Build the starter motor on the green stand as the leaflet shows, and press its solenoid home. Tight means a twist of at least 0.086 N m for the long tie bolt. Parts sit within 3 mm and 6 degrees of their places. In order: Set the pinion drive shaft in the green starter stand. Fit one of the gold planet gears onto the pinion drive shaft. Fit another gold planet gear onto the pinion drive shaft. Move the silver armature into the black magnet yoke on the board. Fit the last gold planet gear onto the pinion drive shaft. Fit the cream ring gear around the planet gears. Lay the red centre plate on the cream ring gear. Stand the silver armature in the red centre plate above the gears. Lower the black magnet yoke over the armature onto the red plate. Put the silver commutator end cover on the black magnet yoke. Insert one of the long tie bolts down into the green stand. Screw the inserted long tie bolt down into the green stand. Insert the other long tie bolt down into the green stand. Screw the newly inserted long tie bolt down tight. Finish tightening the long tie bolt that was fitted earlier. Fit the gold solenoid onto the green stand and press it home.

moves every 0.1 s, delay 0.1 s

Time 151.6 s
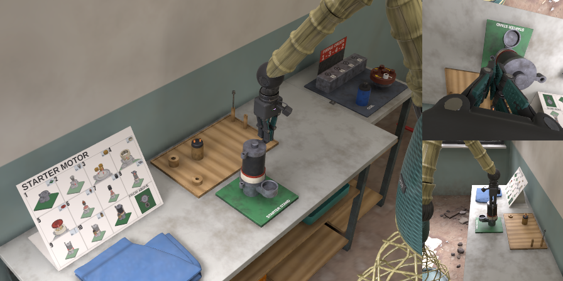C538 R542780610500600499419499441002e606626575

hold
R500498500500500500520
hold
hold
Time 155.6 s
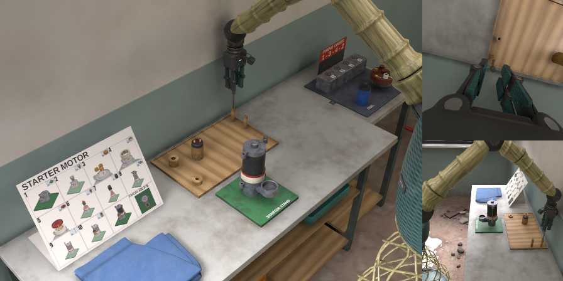C538 R519793708501600500427500431029e584657644

R500511499
R500505499
hold
hold
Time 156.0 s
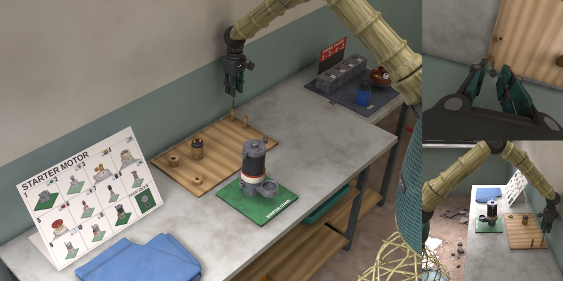C538 R519797708501600500428500430029e583659645

R501499500500500500471
hold
hold
R500500499
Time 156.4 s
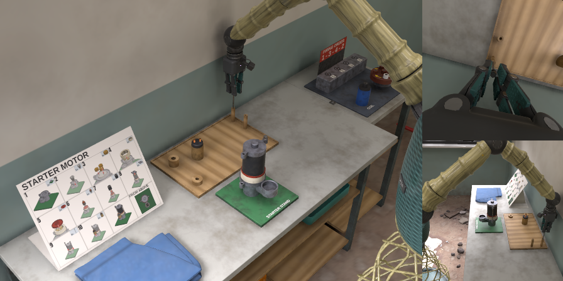C538 R519797708501600500428500430004e583659645

hold
hold
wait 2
R501490499
R501479499
